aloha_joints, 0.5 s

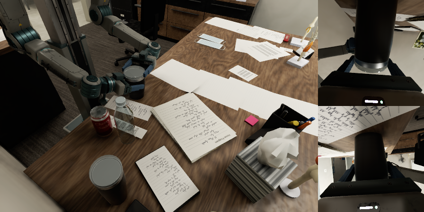R joints -19 -3 97 70 -70 -97, 360 -32 83, 28 90 -34, -96 30 0, 90. L joints -15 -8 90 85 -81 -105, 360 -26 134, 16 -99 0, 99 16 0, 93. Torso joints 903. Camera 772 -517 566, -35 61 -72, 85 52 2
[-0.268, -0.143, 1.577, 1.475, -1.413, -1.837, 0.85, -0.337, -0.055, 1.693, 1.226, -1.225, -1.685, 0.82, 0.903]

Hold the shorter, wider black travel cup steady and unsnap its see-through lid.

[-0.277, -0.148, 1.622, 1.465, -1.418, -1.802, 0.64, -0.337, -0.055, 1.694, 1.221, -1.226, -1.684, 0.64, 0.903]
